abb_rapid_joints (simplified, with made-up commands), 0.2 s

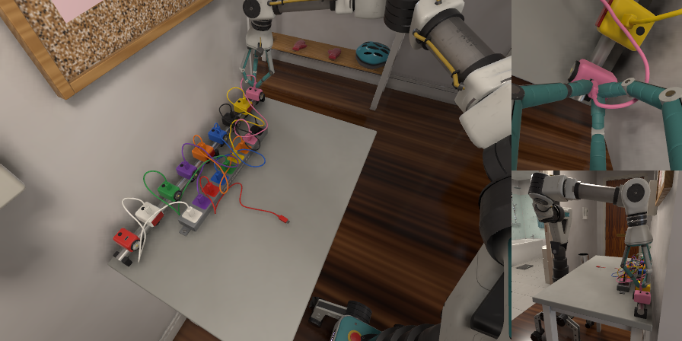R joints 116 52 -123 65 109 -72 10, 704 -531 97, 14 4 -99, 99 -4 14, 1, tips 0 -11 197, 3 4 195, -3 4 195. Torso joints 280. Base. Camera 277 201 681, 32 -53 -79, -88 -47 -4
MoveAbsJ [115.6,52.3,-122.6,65.5,108.7,-72.0,10.2], v10, fine, tool0;
g_MoveTo 0.8;
Set_thumb [0.0,-10.9,197.2];
Set_index [3.2,3.5,195.3];
Set_middle [-3.1,3.6,195.5];
Set_torso [280.1];
Set_base [0.0,0.0,0.0];

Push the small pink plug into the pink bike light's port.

MoveAbsJ [114.9,52.4,-121.5,65.2,108.2,-72.4,10.4], v30, fine, tool0;
g_MoveTo 64.7;
Set_thumb [0.0,28.5,177.4];
Set_index [-37.7,-22.0,166.9];
Set_middle [37.8,-21.9,167.1];
Set_base [-0.1,0.0,0.0];
